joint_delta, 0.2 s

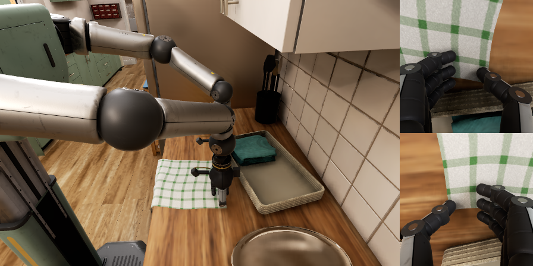R joints 81 5 -113 61 -64 4 59, 586 -38 934, 0 1 -100, 1 100 1, 29, tips 0 -24 145, 23 23 147, 0 23 147, -23 23 147. L joints 78 18 -107 62 -67 -1 44, 604 150 928, -1 0 -100, 3 100 0, 30, tips 0 24 145, 23 -23 147, 0 -23 146, -23 -23 147. Torso joints 916. Base. Camera 524 -529 1524, 0 84 -55, 100 -3 -4

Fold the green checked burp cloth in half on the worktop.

R495496497489503502494501t500500500i500501500m500501500r500501500 L496497497488504504492501t500501500i500500500m500500500r500500500 B500500500
